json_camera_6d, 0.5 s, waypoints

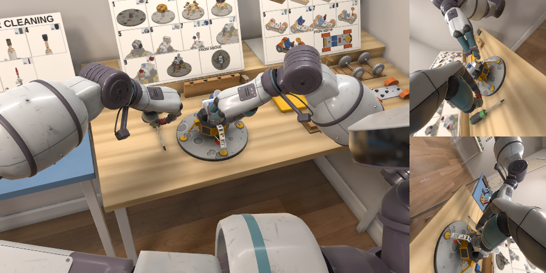R 51 -46 902, -25 30 92, -95 11 -29, 9, tips 21 37 153, 23 78 155, 9 54 93. L -115 -45 917, -12 34 93, -92 31 -23, 0, tips 21 -44 153, 24 -74 154, 8 -55 79. Camera 1523, 3 -72 -70
{"right": {"position": [0.051, -0.046, 0.902], "rotation": [0.185, 0.948, -0.258, -0.950, 0.106, -0.293], "gripper": 0.009, "thumb": [0.021, 0.037, 0.153], "index": [0.023, 0.078, 0.155], "middle": [0.009, 0.054, 0.093]}, "left": {"position": [-0.115, -0.045, 0.917], "rotation": [0.373, 0.885, -0.277, -0.920, 0.314, -0.233], "gripper": 0.000, "thumb": [0.021, -0.044, 0.153], "index": [0.024, -0.074, 0.154], "middle": [0.008, -0.055, 0.079]}}

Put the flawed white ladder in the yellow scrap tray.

{"right": {"position": [0.044, -0.025, 0.943], "rotation": [0.176, 0.950, -0.258, -0.953, 0.099, -0.288], "gripper": 0.009, "thumb": [0.021, 0.038, 0.153], "index": [0.023, 0.079, 0.155], "middle": [0.008, 0.054, 0.093]}, "left": {"position": [-0.114, -0.045, 0.917], "rotation": [0.373, 0.885, -0.278, -0.920, 0.314, -0.233], "gripper": 0.000, "thumb": [0.023, -0.064, 0.146], "index": [0.027, -0.055, 0.147], "middle": [0.008, -0.055, 0.079]}}
